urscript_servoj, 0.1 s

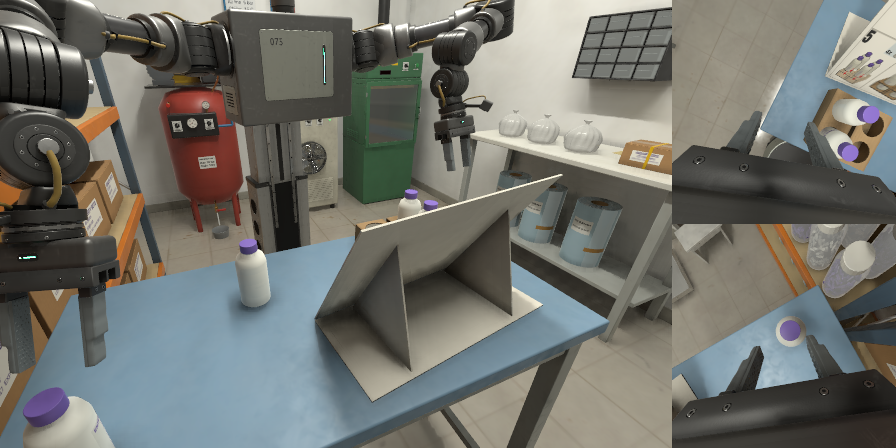R joints 101 49 -123 67 -53 -1 -43, 662 -557 1023, 36 -17 -92, -44 -90 0, 60. L joints 108 44 -117 130 -70 -18 -2, 476 291 1045, 32 2 -95, 8 -100 0, 60. Torso joints 837. Base. Camera 1018 -436 1294, -76 47 -45, 53 85 -1
servoj([1.7571, 0.8579, -2.1420, 1.1681, -0.9271, -0.0174, -0.7537]) # right
rq_move(115) # right
servoj([1.8825, 0.7606, -2.0503, 2.2729, -1.2166, -0.3147, -0.0297]) # left
rq_move(115) # left
set_torso([0.837])
set_base([0.000, 0.000, 0.0000])

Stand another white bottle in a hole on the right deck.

servoj([1.7459, 0.8460, -2.1447, 1.1118, -0.9259, 0.0007, -0.7659]) # right
set_base([0.000, 0.000, 0.0004])
